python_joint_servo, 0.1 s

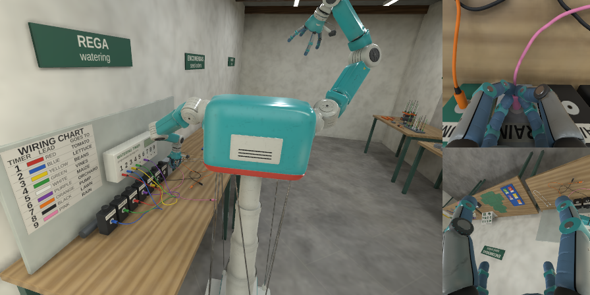R joints 131 64 -41 91 114 -115 -26, 287 -184 875, 57 28 -77, -26 95 15, 126, tips 0 -73 123, 72 0 123, 0 72 123, -72 0 123. L joints 28 56 -47 65 60 -65 52, 429 530 67, 2 13 -99, -77 -63 -10, 5, tips 0 5 121, 9 0 121, 0 -14 123, -13 0 123. Torso joints 667. Base. Camera -909 27 777, 92 12 -36, 15 -99 5
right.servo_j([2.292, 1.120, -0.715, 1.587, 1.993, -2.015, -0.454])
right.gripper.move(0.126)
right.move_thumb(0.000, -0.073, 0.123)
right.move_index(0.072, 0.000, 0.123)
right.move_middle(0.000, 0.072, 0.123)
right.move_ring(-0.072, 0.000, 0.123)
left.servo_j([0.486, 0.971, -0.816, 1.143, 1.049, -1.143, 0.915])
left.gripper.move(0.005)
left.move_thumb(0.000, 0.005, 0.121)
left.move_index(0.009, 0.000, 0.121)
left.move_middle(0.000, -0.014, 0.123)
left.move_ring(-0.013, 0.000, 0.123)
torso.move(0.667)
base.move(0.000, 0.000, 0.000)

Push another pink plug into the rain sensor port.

right.servo_j([2.291, 1.121, -0.715, 1.588, 1.994, -2.016, -0.454])
left.servo_j([0.485, 0.971, -0.817, 1.148, 1.048, -1.145, 0.919])
left.gripper.move(0.000)
left.move_thumb(0.000, 0.016, 0.121)
left.move_index(0.014, 0.000, 0.120)
left.move_middle(0.000, -0.013, 0.119)
left.move_ring(-0.014, 0.000, 0.119)
